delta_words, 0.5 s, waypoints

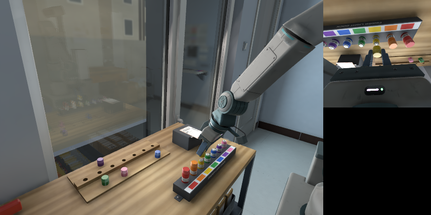R 163 375 591, -28 93 25, -67 0 -74, 24. Base. Camera 485, 1 33 94, 100 -2 0

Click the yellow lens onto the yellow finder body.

R down 8 tipaway 0 close 10 B500500500
